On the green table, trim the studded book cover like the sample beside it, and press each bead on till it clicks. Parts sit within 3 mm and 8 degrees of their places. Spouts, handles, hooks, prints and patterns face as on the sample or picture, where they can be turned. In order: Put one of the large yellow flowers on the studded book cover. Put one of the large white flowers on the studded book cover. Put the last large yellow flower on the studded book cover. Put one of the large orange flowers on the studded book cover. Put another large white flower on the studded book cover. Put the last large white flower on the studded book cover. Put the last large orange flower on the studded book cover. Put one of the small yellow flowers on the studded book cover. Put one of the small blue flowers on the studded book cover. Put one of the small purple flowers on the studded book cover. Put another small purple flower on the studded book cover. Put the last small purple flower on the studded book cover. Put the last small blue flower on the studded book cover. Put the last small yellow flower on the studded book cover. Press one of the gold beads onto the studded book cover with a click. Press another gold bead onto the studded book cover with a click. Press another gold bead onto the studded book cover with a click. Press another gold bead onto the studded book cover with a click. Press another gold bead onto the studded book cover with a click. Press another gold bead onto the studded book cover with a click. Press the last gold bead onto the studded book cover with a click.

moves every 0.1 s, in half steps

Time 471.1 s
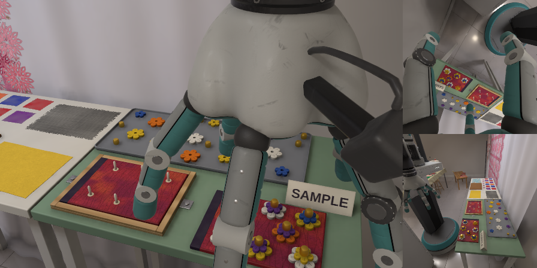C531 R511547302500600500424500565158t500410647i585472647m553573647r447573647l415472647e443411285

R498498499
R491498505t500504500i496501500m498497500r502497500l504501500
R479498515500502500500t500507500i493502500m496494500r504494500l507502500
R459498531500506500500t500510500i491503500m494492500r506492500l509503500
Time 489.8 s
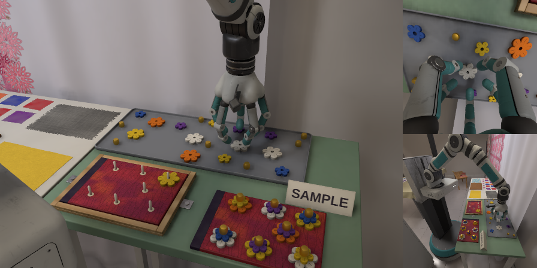C531 R519610429500600499457500590052t500466646i532490646m520527646r480527646l468489646e474480368

R506506500
hold
hold
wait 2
R498498499
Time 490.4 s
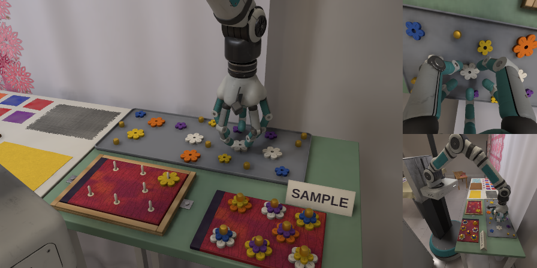C531 R520611429500600500457500590052t500466646i532490646m520527646r480527646l468489646e474481368

hold
hold
hold
R502508496
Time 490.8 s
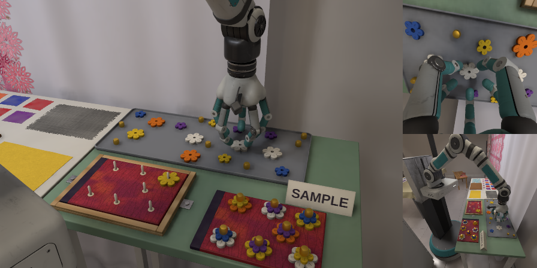C531 R520612430500600500457500590052t500466646i532490646m520527646r480527646l468489646e474481368

R503518497502500501500
R503520497
R501516498502500501500
R501508498
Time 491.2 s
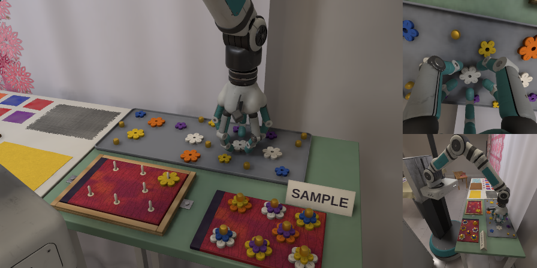C531 R520616430500600501457499590052t500466646i532490646m520527646r480527646l468489646e476483369

R501504498
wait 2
R499498497t500501500i499500500m500499500r501499500l501500500
Rt500505500i495501500m497497500r503496500l504501500
Rt500508500i492502500m495494500r505494500l507503500
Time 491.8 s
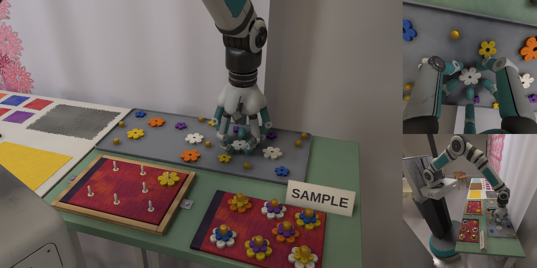C531 R520616430500600501457499590050t500467646i531490646m520527646r481526646l469489646e476484370

Rt500510500i490503500m494492500r506492500l510504500
Rt500510500i490504500m494491500r506491500l511504500
Rt500503499i496502499m498497499r503496499l504501499
Rt500503498i495502497m498497498r503495497l504501497
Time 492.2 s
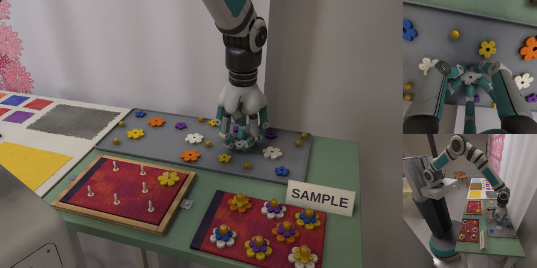C531 R521616430500600501457499590033t500476647i524492648m514519647r485521648l476492647e476484370

hold
Rt500501499
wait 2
R500498496
R500496496
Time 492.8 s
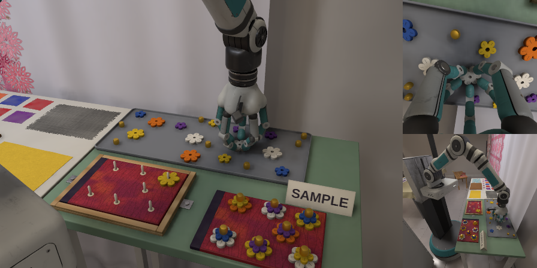C531 R520616430499600501457499590030t500478645i523492646m513519645r486519646l477492645e476484370

R501494498
R501488498
R497478497
R490468494
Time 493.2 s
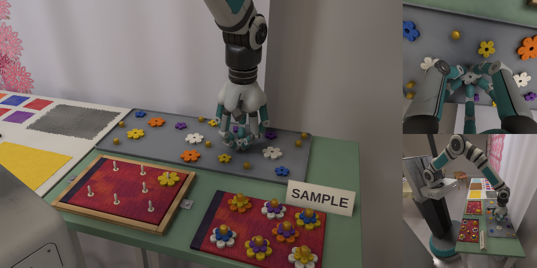C531 R520614429500600501457499590030t500478645i523492646m513519645r486519646l477492645e475482369

R468458482
R443454470
R422460459
R409470453
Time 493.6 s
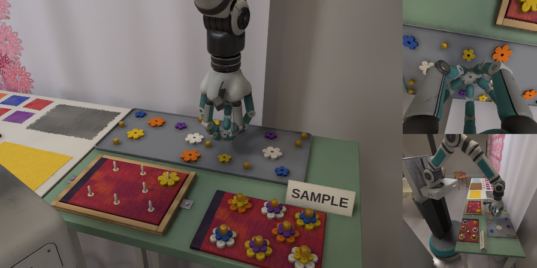C531 R509605424500600501457499590030t500478645i523492646m513519645r486519646l477492645e467471363

R403480451
R402488450
R402496448497500501500
R404502449
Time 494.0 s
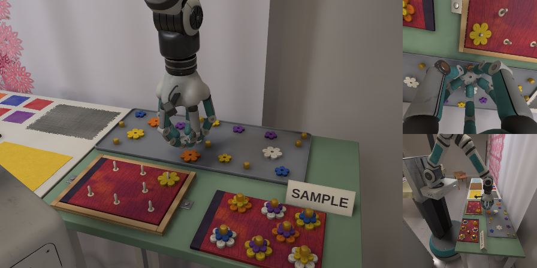C531 R487603413500600500457500590030t500478645i523492646m513519645r486519646l477492645e456461357

R409508453
R416510456
R438514467
R462516477500500500500
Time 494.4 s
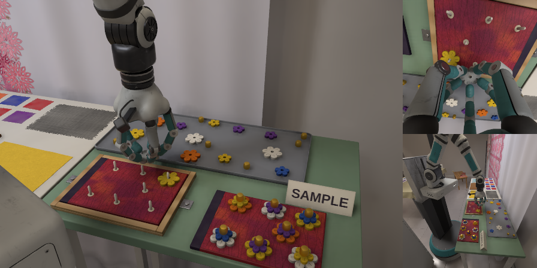C531 R469605405500600500457500590030t500478645i523492646m513519645r486519646l477492645e449457354

R483510489
R495502496
hold
hold
hold
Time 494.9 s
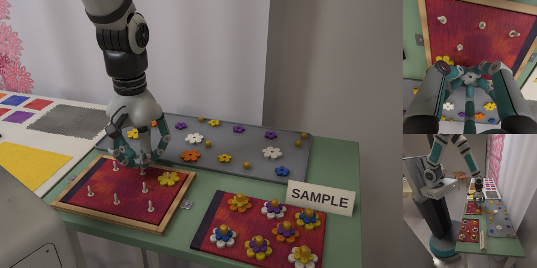C531 R467607404500600500457500590030t500478645i523492646m513519645r486519646l477492645e448457355

R501502498
R502508496
R502510496
R501508498
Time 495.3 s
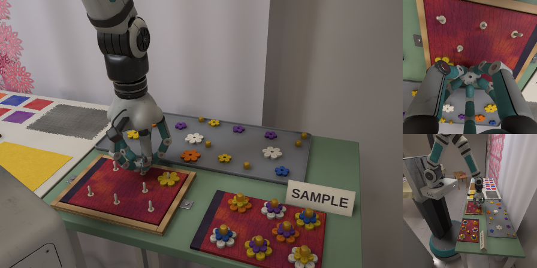C531 R467609404500600500457500590030t500478645i523492646m513519645r486519646l477492645e449458356

R501506498
R499508497
R501510498
R501508498
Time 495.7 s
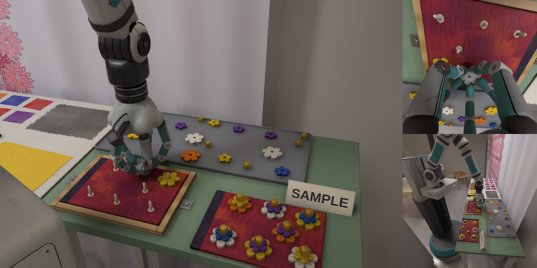C531 R467611404500600500457500590030t500478645i523492646m513518645r486519646l477492645e449459358

hold
hold
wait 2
R501502498
R501504498
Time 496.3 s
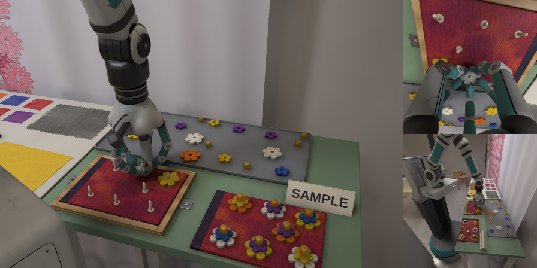C531 R467611404500600500457500590030t500478645i523492646m513518645r486519646l477492645e449459358

R501506498
R499506497
R499504497
R501504498
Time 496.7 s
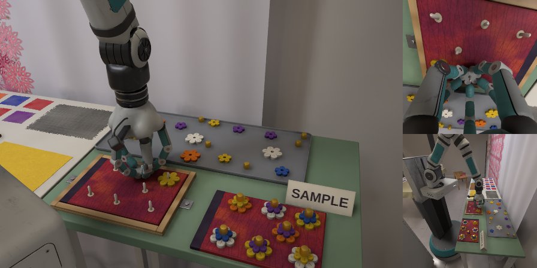C531 R467613404500600500457500590030t500478645i523492646m513518645r486519646l477492645e450460359

hold
hold
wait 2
Rt500499500i497501498m500500499r501498498l502501499
Rt500497501i501500500m502502500r499501500l499500500
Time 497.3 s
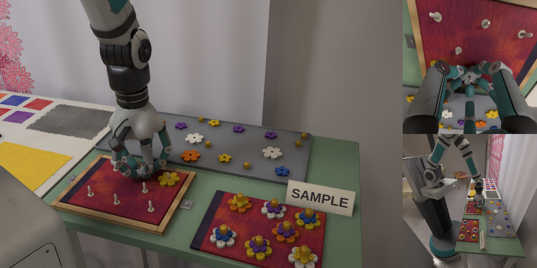C531 R467613404500600500457500590030t500478645i523492646m513518645r486519645l477492645e450460360

Rt500494501i504499500m503505501r497504501l496499501
Rt500494501i505499501m504505502r497505501l495499501
Rr497504501
hold
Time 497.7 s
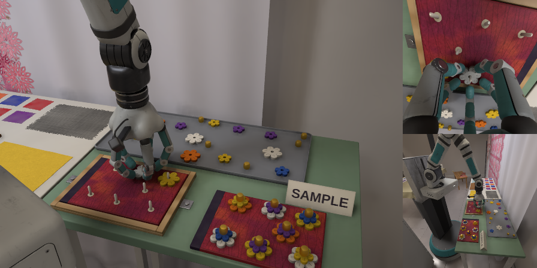C531 R467613404500600500457500590041t500471646i527491646m517523646r483523646l473491646e450460360

R500490500t500498500i503499500m502502500r498502500l497499500
R498474504i502499500
R493462521500502500500t500496500i504499500m502503500r498503500l496499500
R488456545500504500500m502503500r498503500
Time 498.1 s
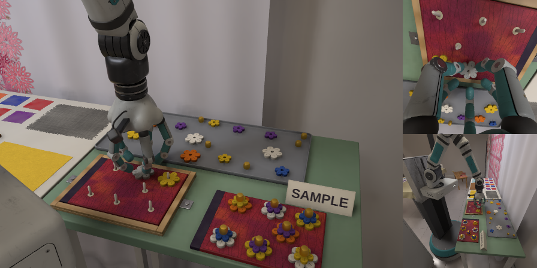C531 R467609406500600500458500591046t500469646i530490646m518525646r482525646l470490646e448458357

R481462570500510500500i503499500
R476476588500516500500
R475492596500518500500
R476504598502520501500
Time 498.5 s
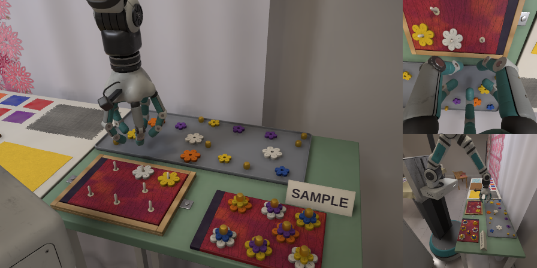C531 R462604425501600499467501595051t500467646i532490646m520527646r480527646l468490646e445462363

R477514592502520501500
R478522584502518501500
R484526565502516501500
R489528541502512501500
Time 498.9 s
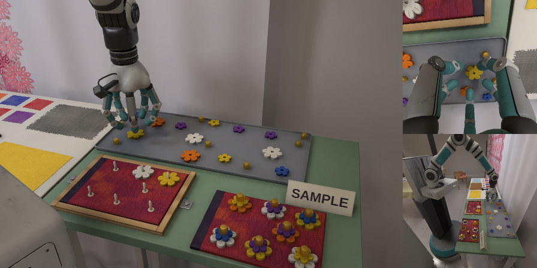C531 R458608442500600500480500598051t500467646i532490646m520527646r480527646l468490646e443472374

R495520517502508501500
R498508504
hold
hold
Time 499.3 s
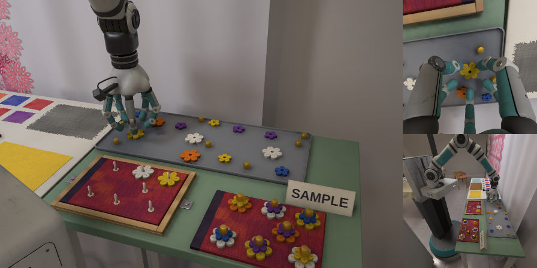C531 R457611446500600500484500599051t500467646i532490646m520527646r480527646l468490646e443474377

R501508498
R501518498502500501500
R499520497
R500514496
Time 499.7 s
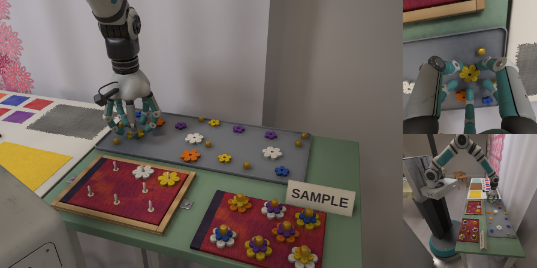C531 R457615446500600501484499599051t500467646i532490646m520527646r480527646l468490646e444476378

R501508498
R501504498
hold
hold
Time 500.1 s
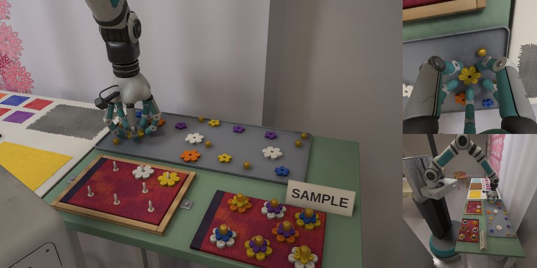C531 R457616446500600501484499599051t500467646i532490646m520527646r480527646l468490646e444477379

Rt500502500i497501500m498498500r502498500l503500500
Rt500506500i494502500m496495500r504495500l506502500
Rt500509500i491503500m494492500r506492500l509503500
Rt500511500i489503500m493491500r506491500l511503500
Rt500501500i497501499m498498499r501498499l502501499
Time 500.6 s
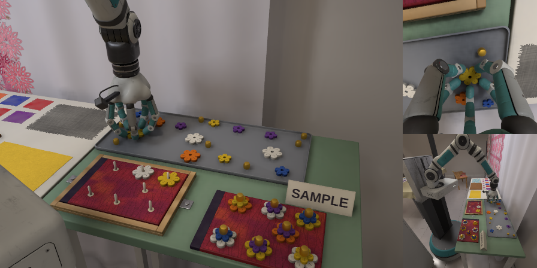C531 R457616446500600501484499599035t500475646i525492647m515521647r485521647l476492647e444477379

Rt500503498i494502497m497495497r503495497l506502497
Rt500504498i493502497m496494497r504494497l507502497
hold
hold
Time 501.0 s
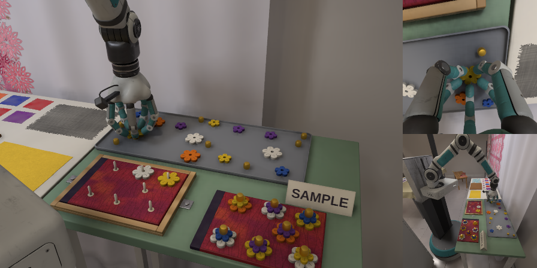C531 R457616446500600501484499599029t500478645i523492646m513518646r486519646l478492646e444477379

R500500496r504495498
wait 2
R502498496
R502496496
R499492497
R500486496
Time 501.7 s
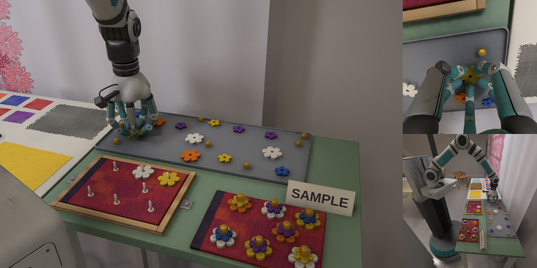C531 R457615446500600501484499599029t500478645i523492646m513518646r486519646l478492646e444477378

R500478494
R502466479
R501456457
R500458433
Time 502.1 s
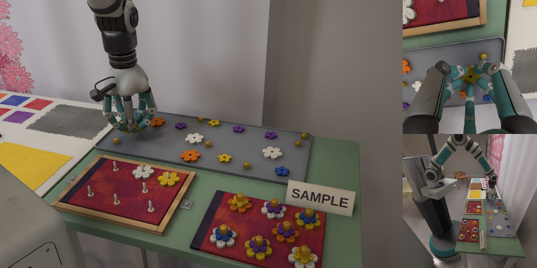C531 R457608440500600501484499599029t500478645i523492646m513518646r486519646l478492646e443471373

R501464414
R502474403
R501482399
R501488399
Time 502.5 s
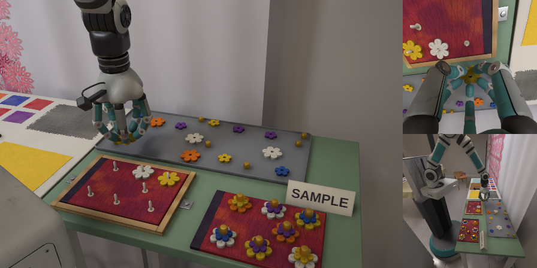C531 R457603419500600501484499599029t500478645i523492646m513518646r486519646l478492646e443459360

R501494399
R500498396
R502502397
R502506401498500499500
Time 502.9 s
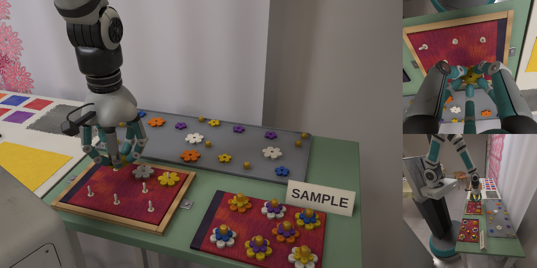C531 R457603397500600501484499599029t500478645i523492646m513518646r486519646l478492646e442452349

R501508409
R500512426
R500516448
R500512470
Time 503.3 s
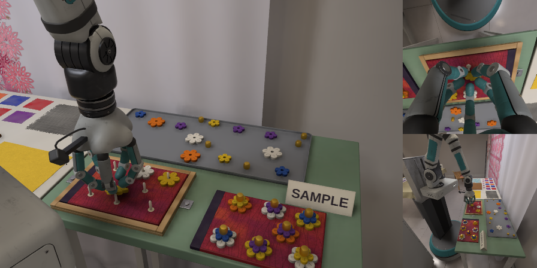C531 R457606383500600501484499599021t500480645i517494644m510514644r489515644l483494644e443450344

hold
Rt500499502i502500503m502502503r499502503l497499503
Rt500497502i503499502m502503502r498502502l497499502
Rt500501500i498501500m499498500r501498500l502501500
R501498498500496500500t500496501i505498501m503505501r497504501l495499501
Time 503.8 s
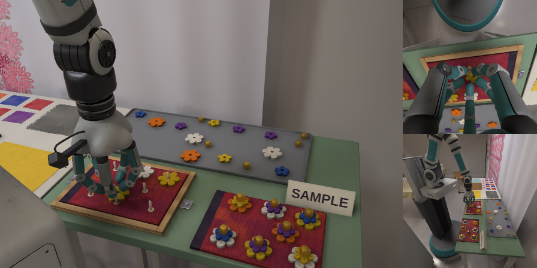C531 R457607382500600500484500599024t500479646i518494646m511515646r489516646l482494646e443450344

R499496502500482500500t500493501i508497501m505507501r495507501l492498501
R500496506500470500500t500489501i512496501m508511501r493510501l488496501
R500498511500464500500t500491500i510497500m507509500r494509500l490497500
R501502513500464500500i507498500m504506500
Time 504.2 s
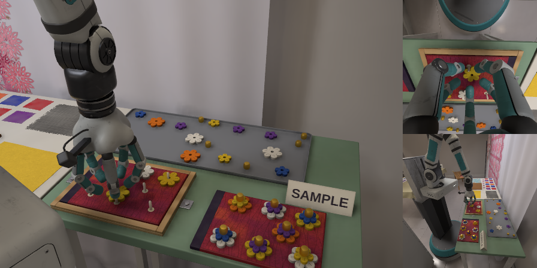C531 R457606384500600500465500594043t500470647i528491646m517524646r483523647l472491646e443451344

R501502513500466500500
R499504513500466500500
R501506509500464500500
R500504504500468500500
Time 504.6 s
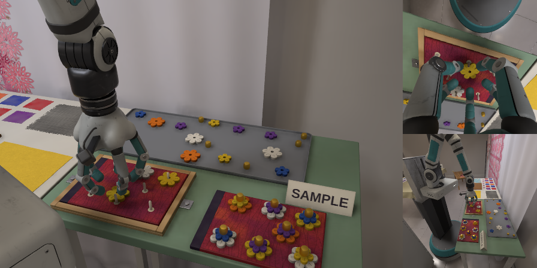C531 R457608387500600500442500581049t500467647i531490647m519527646r481527646l469490646e443452347

R500500500502482501500
hold
R501498498
hold
hold
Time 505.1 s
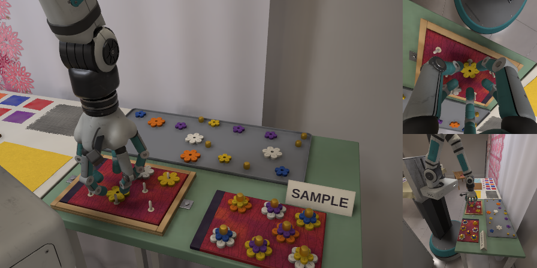C531 R457608387500600500435500576050t500467647i531490647m519527646r481527646l469490646e444452348

R501514498500498500500
R501528498
R501526498502498501500
R500518500
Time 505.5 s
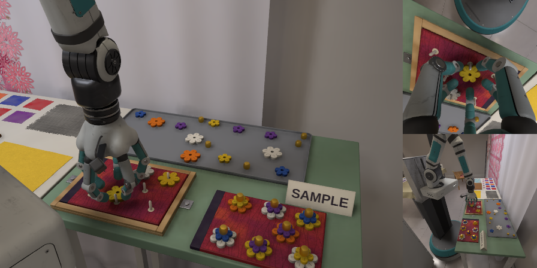C531 R457612387499600501434499575050t500467647i531490647m519527646r481527646l469490646e445455352

R499510497
R499504497
hold
hold
Rt500503500i497501500m499498500r502497500l502501500
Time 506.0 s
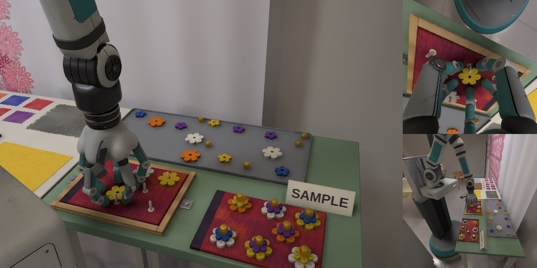C531 R457614387499600501434499575050t500467647i531490647m519527646r481527646l469490646e446456354

Rt500507500i494502500m497495500r504495500l506502500
Rt500510500i491503500m495492500r506492500l509503500
Rt500510500i489504500m493491500r506491500l511503500
Rt500503499i495502499m497497499r503496499l504501499
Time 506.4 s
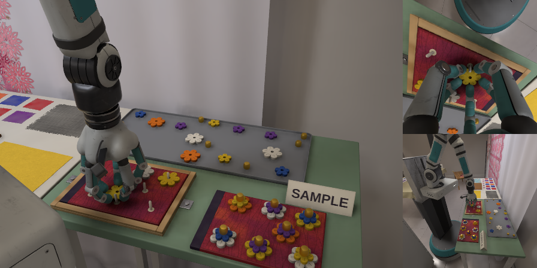C531 R457614387499600501434499575034t500476647i524492648m515521647r486520647l477493647e446455353

Rt500503498i495502497m497495497r503496497l504501498
Ri495502496
Rt500501499i498501498m499498498r502498498l502500498
Rl501500499
Rt500499500
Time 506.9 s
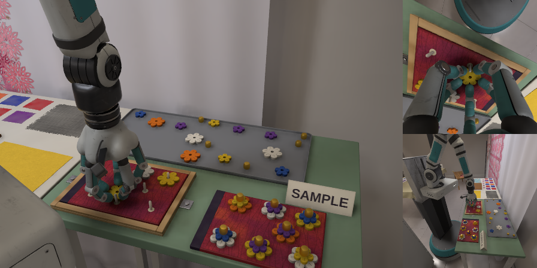C531 R457614387499600501434499575031t500478645i523492646m515520645r486519646l477493645e446455353

hold
hold
R501496498
R501494498
R501492498r501499499
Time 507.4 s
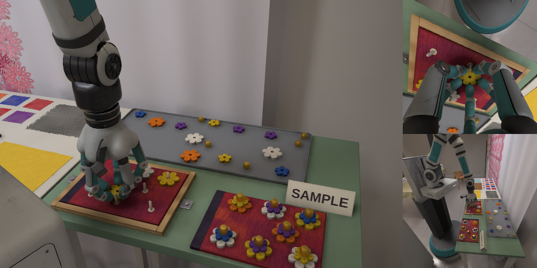C531 R457613388499600501434499575030t500477645i523492646m514519645r486518645l477492646e446455353

R501490498
R501486498t500501500i497501499m498498500r502498499l503501499
R501488498i496501498m498498499
hold
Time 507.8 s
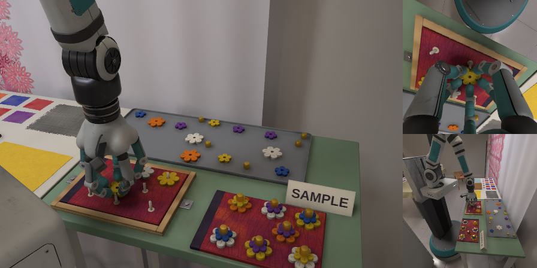C531 R457611388499600501434499575030t500478645i523492646m514519645r487518645l477492646e445454351

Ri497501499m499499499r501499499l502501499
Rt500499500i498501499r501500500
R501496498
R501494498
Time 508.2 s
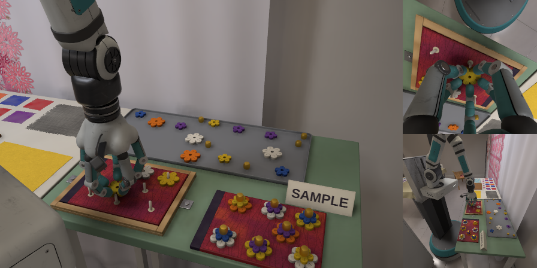C531 R457611388499600501434499575030t500477645i523492645m514519645r487518645l477493646e445454351

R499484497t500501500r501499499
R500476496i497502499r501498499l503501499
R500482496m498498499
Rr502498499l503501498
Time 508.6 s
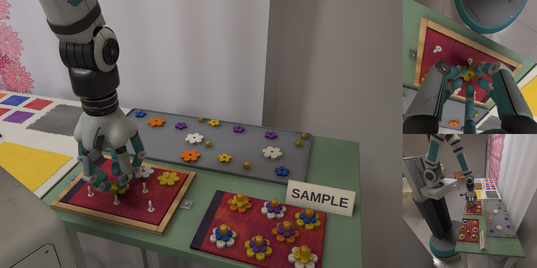C531 R457607387499600501434499575028t500478645i521493645m513518644r487517645l478493645e444452347

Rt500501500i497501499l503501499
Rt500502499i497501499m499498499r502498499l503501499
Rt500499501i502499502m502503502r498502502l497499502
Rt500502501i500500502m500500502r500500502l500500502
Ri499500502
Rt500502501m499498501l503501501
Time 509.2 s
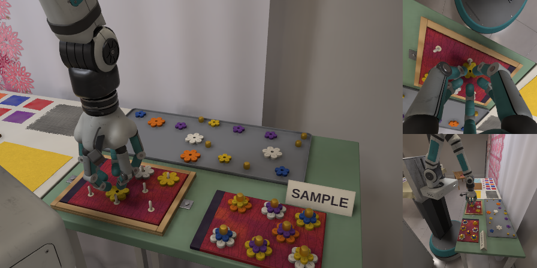C531 R457607387499600501434499575026t500480646i520494646m513518646r488517646l479493646e444452347

Rt500501500i498501499m499499500l502500500
Rt500499500i500500499m500501500l500500499
R501502498t500494500i505498500m503504500r497504500l495498500
R500504500500502500500t500488500i511496500m506508500r494509500l489497500
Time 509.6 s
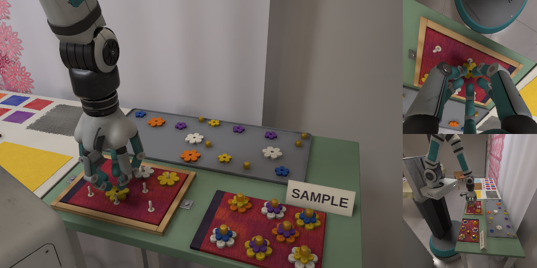C531 R457608388499600501434499575029t500477646i521493646m514519646r487518646l479493646e444452348

R500504500500504500500t500488501i512496501m507509501r493510501l489496501
R498506499500506500500t500492500
R499506497500506500500r497504500
R501506498500504500500m501501500
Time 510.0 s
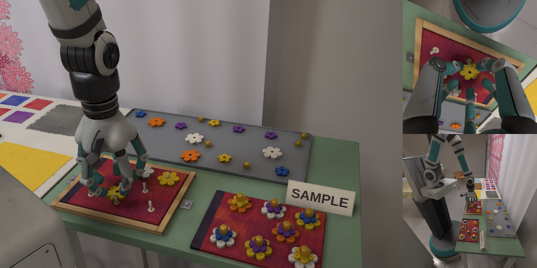C531 R457609388500600501437499578049t500467647i531490647m519527647r481526647l469490647e444453349

R500506500500504500500l499500500
R500508500500504500500
R501508498
R501510498502502501500
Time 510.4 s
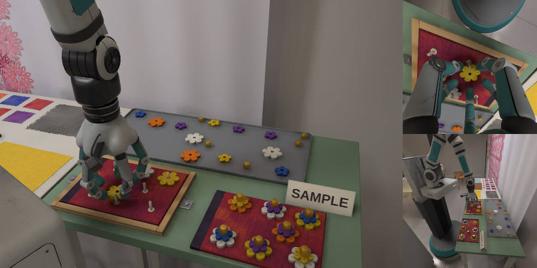C531 R457611388500600500439499579050t500467646i531490647m519527647r481527646l469490647e445454351

R499512497
R500510496
R501506498
R501502498
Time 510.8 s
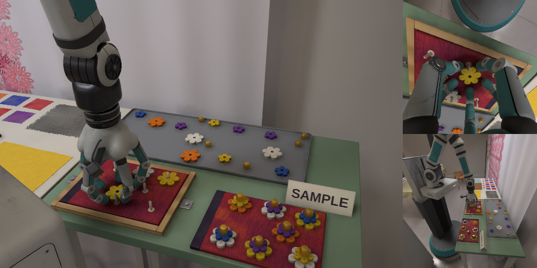C531 R457614388499600501440499580050t500467646i531490647m519527647r481527646l469490647e446456354

hold
Rt500501500i498501500m499498500r501499500l502501500
Rt500505500i495502500m497495500r503496500l505502500
Rt500508500i492503500m495493500r505493500l509503500
Rt500511500i490503500m493491500r506491500l511503500
Rt500505500i494502500m496495500r504494500l506502500
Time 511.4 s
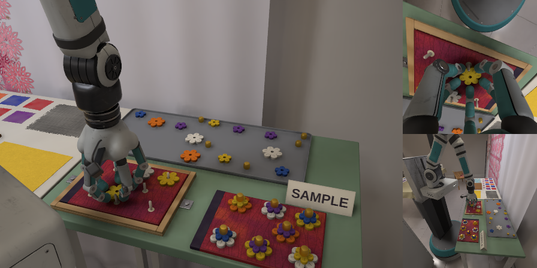C531 R457614388499600501440499580036t500474647i525492647m515521647r485521647l475492647e446456354

Rt500499500i499500499m496495499r503496500l501500499
Rt500502499i495501498m498498499r501498499l505501498
Rt500506498i491503496m496494497r504494497l509503496
hold
